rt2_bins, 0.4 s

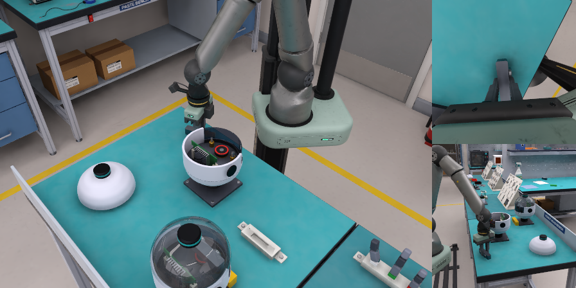R 142 -318 17, 0 0 -100, -89 46 0, 21. Base. Camera 1065 -337 799, -74 6 -67, 8 100 0

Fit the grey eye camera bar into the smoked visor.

0 139 131 171 128 128 120 254 128 128 128
